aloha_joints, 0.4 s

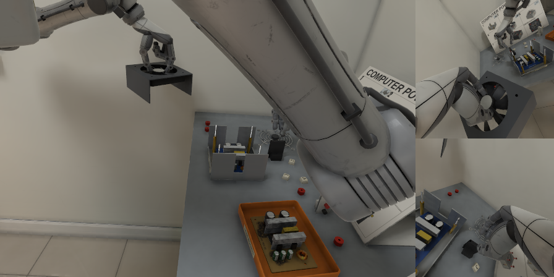R joints 28 37 -35 96 49 -59 -4, 658 -205 100, 0 0 -100, 72 69 0, 21, tips 16 32 134, 26 70 136, 7 70 135, -11 43 72. L joints 22 44 -38 131 34 -77 29, 530 163 208, 0 0 -100, -83 56 1, 22, tips 14 -24 134, 16 -75 135, 7 -49 67, -11 -47 60. Torso joints 849. Base. Camera -1 -447 438, 69 52 -50, 63 -77 7
[0.388, 0.768, -0.670, 2.286, 0.593, -1.347, 0.506, 0.21, 0.014, -0.024, 0.134, 0.016, -0.075, 0.135, 0.007, -0.049, 0.067, -0.011, -0.047, 0.060, 0.489, 0.639, -0.615, 1.667, 0.851, -1.031, -0.078, 0.21, 0.016, 0.032, 0.134, 0.026, 0.070, 0.136, 0.007, 0.070, 0.135, -0.011, 0.043, 0.072, 0.849, 0.000, 0.000, 0.000]

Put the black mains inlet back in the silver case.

[0.389, 0.768, -0.669, 2.288, 0.594, -1.349, 0.507, 0.07, 0.005, -0.053, 0.124, 0.020, -0.048, 0.125, 0.007, -0.048, 0.068, -0.011, -0.047, 0.060, 0.464, 0.601, -0.634, 1.596, 0.801, -0.968, -0.088, 0.20, 0.016, 0.032, 0.134, 0.026, 0.070, 0.135, 0.007, 0.070, 0.135, -0.011, 0.043, 0.072, 0.849, 0.000, 0.000, 0.000]
